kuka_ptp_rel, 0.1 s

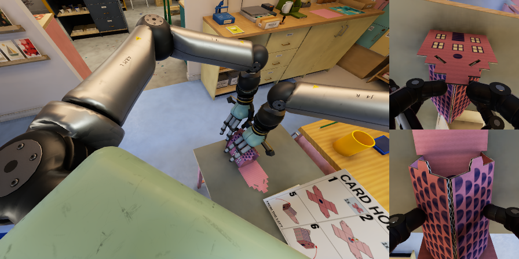R joints 100 15 -111 102 -70 5 33, 478 -42 93, -1 0 -100, -80 60 0, 58, tips 0 -38 135, 23 103 129, 0 37 137, -23 100 131. L joints 99 17 -106 86 -71 22 -57, 526 22 137, -17 -19 -97, 80 -60 -2, 17, tips 0 21 129, 23 -79 145, 0 -14 130, -23 -78 145. Torso joints 758. Base. Camera 119 34 653, 49 27 -83, 48 -88 0

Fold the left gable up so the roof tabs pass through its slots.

R: GRIP(56.7)
L: PTP_REL {A1 -0.02, A2 0.04, A3 0.08, A4 0.22, A5 0.00, A6 -0.10, A7 0.18}
L: GRIP(2.2)
